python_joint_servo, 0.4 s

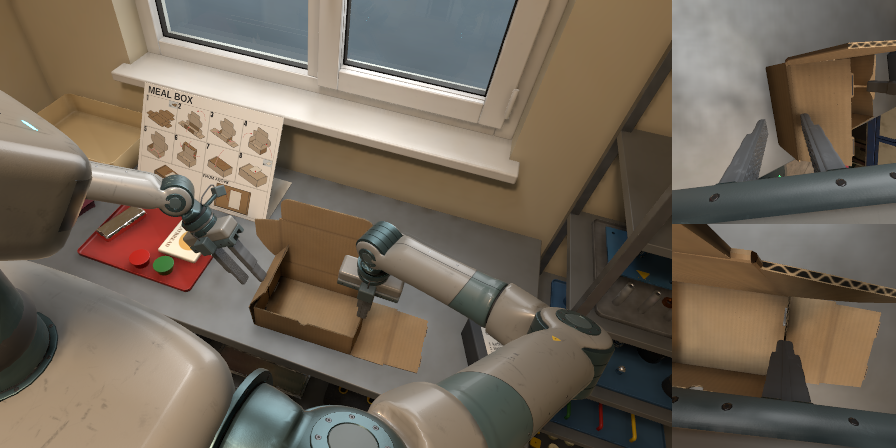R joints 61 36 -88 104 61 -76 68, 551 -151 71, 7 6 -100, 4 -100 -5, 0. L joints 62 47 -95 104 85 -41 53, 532 117 86, 4 -57 -82, 5 -82 57, 47. Torso joints 857. Base. Camera -12 -248 968, 65 20 -73, 35 -94 5
right.servo_j([1.066, 0.631, -1.542, 1.813, 1.060, -1.334, 1.186])
right.gripper.move(0.000)
left.servo_j([1.083, 0.812, -1.650, 1.810, 1.485, -0.713, 0.933])
left.gripper.move(0.047)
torso.move(0.857)
base.move(0.000, 0.000, 0.000)

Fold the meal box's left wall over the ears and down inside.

right.servo_j([1.051, 0.625, -1.549, 1.789, 1.047, -1.314, 1.177])
left.servo_j([1.141, 0.641, -1.702, 1.801, 1.268, -0.886, 1.241])
left.gripper.move(0.048)
torso.move(0.856)
